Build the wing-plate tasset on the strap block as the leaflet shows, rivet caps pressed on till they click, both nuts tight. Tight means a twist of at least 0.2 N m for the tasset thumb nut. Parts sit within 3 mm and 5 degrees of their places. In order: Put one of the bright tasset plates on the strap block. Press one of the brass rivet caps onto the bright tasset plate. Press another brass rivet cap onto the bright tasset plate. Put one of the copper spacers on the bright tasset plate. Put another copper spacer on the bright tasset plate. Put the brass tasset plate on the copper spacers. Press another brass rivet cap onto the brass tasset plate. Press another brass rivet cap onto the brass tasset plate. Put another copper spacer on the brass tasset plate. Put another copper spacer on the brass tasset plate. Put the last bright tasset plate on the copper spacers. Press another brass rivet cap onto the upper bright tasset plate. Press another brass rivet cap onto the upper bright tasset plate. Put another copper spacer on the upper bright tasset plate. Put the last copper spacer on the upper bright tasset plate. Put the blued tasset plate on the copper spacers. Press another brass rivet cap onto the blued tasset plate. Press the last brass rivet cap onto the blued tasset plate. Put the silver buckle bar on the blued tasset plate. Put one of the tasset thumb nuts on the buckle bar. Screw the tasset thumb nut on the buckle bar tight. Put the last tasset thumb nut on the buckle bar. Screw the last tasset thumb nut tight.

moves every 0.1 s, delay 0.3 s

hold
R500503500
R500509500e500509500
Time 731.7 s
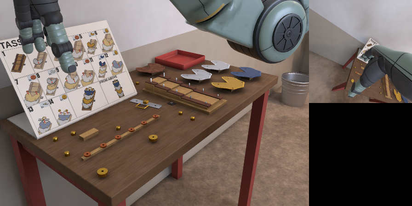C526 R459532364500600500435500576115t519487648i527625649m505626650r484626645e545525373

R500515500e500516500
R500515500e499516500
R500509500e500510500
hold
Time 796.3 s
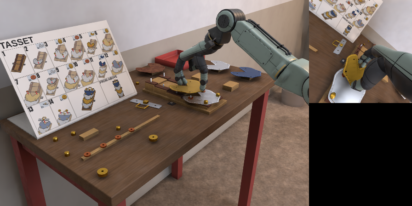C526 R533601502500600500424500565067t520507649i530596650m509589650r487552568e610575424

R500502500
R500502499
R500502499
R500502500
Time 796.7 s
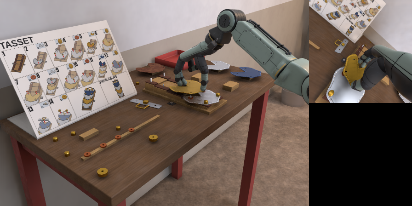C526 R533602502500600500420500560067t520507649i530596650m509589650r487552568e610574425

R500502500
hold
hold
hold
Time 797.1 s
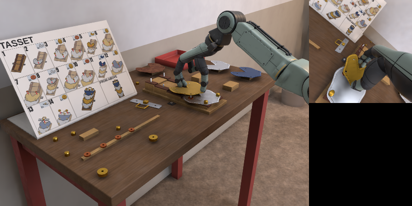C526 R533603502500600500420500561067t520507649i530596650m509589650r487552568e610575424

R500502500
R500504500
R500505500
R500504500
R500502500
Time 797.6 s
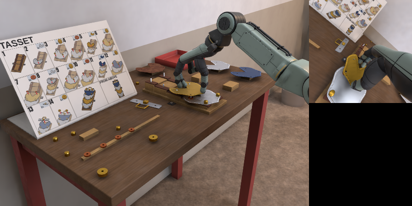C526 R533604502500600500420500561067t520507649i530596650m509589650r487552568e610575424

R500501499
hold
hold
hold
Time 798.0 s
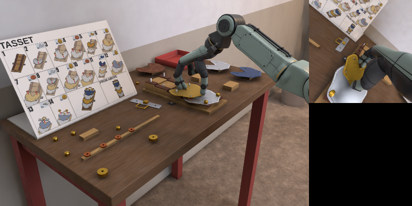C526 R533606502500600500420500561067t520507649i530596650m509589650r487552568e610575424

R500500500t501511500i501497500m499495498r500499501
Rt500506500i501503500m499504499r500498505
Rt501500500i501509500m499515500r500499507
Rt500497500i501511500m499518500r500498509
Rm500515500r500498508
Rm500506500
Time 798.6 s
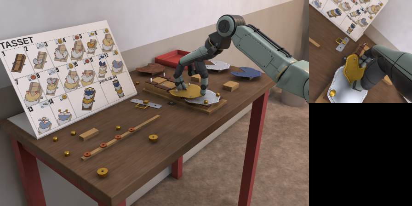C526 R533606502500600500420500560067t519507649i530597650m509590650r487551569e610575424

Rt500499500
hold
R500496500
R500489500
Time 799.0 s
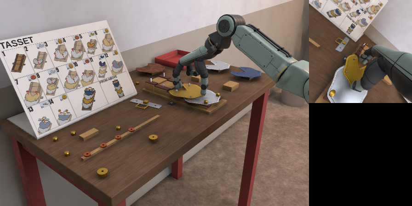C526 R533606502500600500420500561084t519505649i531608650m508608650r487548580e610575424

R500484500
R500483500
R500487500
R500494500
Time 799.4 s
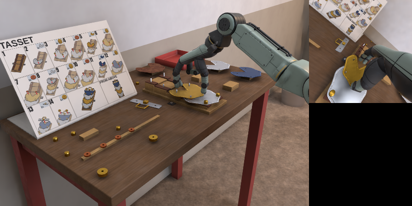C526 R533604502500600500420500561085t519504649i531608650m508608650r487548580e610575424

hold
R500500500
hold
Ri499501500m500499500
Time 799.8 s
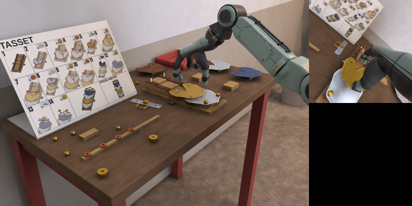C526 R533598502500600500420500561085t519504649i531608650m508608650r487548580e609574426

Rt500496501i497505501m499485496
Rt500490500i493511500m498459478
Rt501486499i493511500m499453456
Rt500487498i492510498m501464452
Ri495506498m501486468
Rm501496487
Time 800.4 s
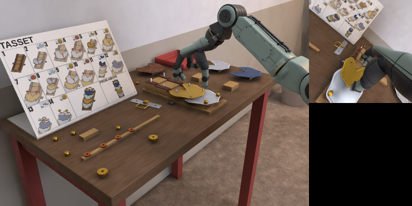C526 R533598502500600500420500561082t519500649i527614651m507587643r487548580e609574426

Rm500499493
Rm500500495
hold
hold
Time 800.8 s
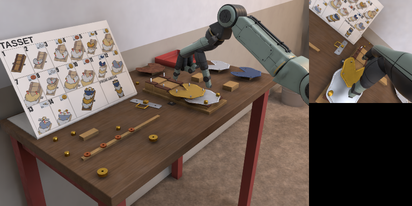C526 R533598502500600500420500561082t519487647i520623649m508553595r487548580e609574426

R498500498500499500500t500507502i500498501
R495501496500498500500t500510502i500494501
R491502493500496500500t500512501i500491501
R487502490500494500500t500511500i500490500
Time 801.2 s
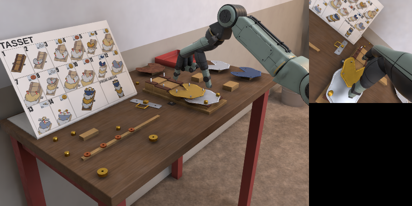C526 R533598502500600500420500560082t519487647i519623649m508553590r487548580e609574426

R482503486500492500500t500509499i500490499
R479503483500491500500t500509500i500490500
R478503483500490500500t501508499i500491496
R478503483500489501500t500509493i500490490
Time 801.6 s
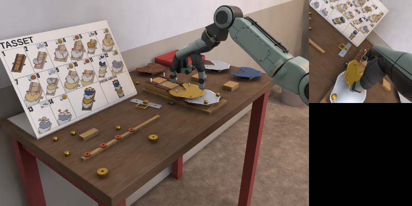C526 R528599498500600500416500554061t519502649i520611650m508553590r487548580e608574426

R479504484500489501500t501511485i501490485
R481504484500489500500t501509484i502491485
R481503484500489500500t501506488i502492491
R481503485500489500500t502506493i502491496
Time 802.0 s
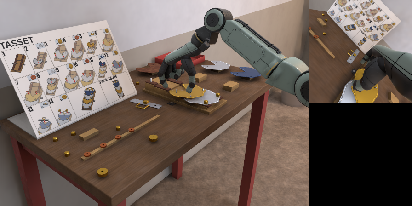C526 R518601491500600500408500540042t520514645i520596643m508553590r487548580e605574426

R481503485499489501500t501508497i501490499
R482503485499489501500t501510499i501495500
R483503486500489501500t500508500i500496500
R482503486500490500500t500503500i500498500
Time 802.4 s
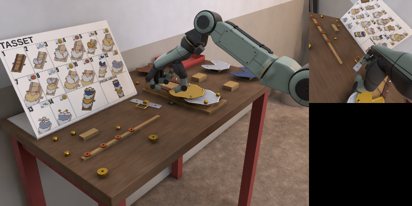C526 R510602484501600501403500524026t522524629i523584631m508553590r487548580e601573427

R482503486500490500500
R482503485500489500500t500501500
R482503486499489501500t500498500
R482503485499489501500t500501499i500496499m500500499r500500498
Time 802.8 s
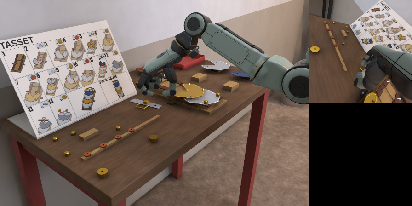C526 R502604478500600500400500508015t522532629i523579631m508553590r487548580e597571429

R482502485500489500500t500501500i500499500m501500500r500500499
R482503485500489500500t500501500i500499500
R481503485500489501500t500502500i500501500m500500501r500500501
R481503485500490501500
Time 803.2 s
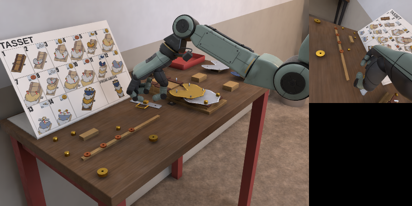C526 R494605471500600500400500491014t522532629i523577630m508553589r487548579e592569430

R480503484500490500500
R480503484500489500500
R479503484499489501500
R479503484499490501500
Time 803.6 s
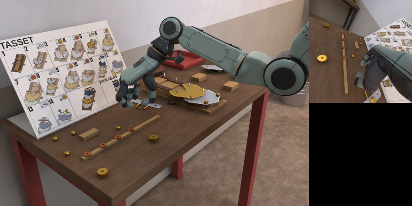C526 R485607464500600500403500474012t522534629i523578630m508553590r487548580e585567432

R482503485500492500500
R484502487500493500500
R487502489500494501500
R490501492500496501500
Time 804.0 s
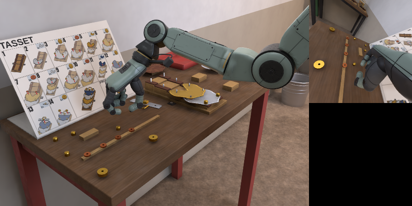C526 R476608457500600500409500459012t522534629i523578630m508553590r487548580e577563433

R494501495500498500500
R496500497500499500500
hold
hold
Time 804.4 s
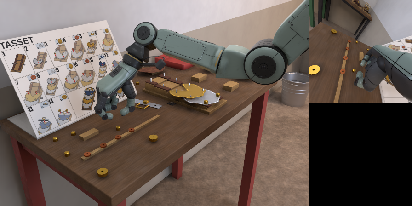C526 R471609453500600500412500452012t522534629i523578630m508553590r487548580e572559434

hold
R502505498
R503511496
R502517496
R501518497t500501500i500499500
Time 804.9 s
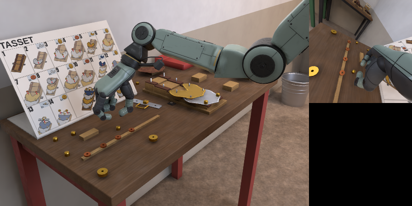C526 R470609452500600500413500452012t522534629i523578630m508553590r487548580e571559434

R501515499t500505500i500495500
R500509500
Ri501495500
R500500500i501495500
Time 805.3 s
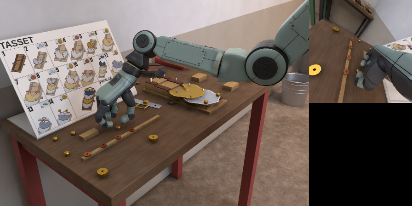C526 R471616451500600500413500452012t522535629i523578630m508553590r487548580e572560433

Rt500501500i501495500
Rt500501500i500495500
Rt500503500i500495500
Rt500500499i500499500
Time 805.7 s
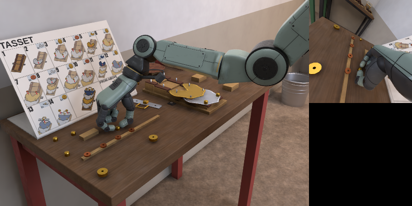C526 R471618451500600500412500452004t522539629i524571630m508553590r487548580e572560433

Rt501504498i501497498m500500498r500500498
Rt501508496i501493495m500499496r500500496
Rt501510495i502491494
Ri502491495m500500496r500500496
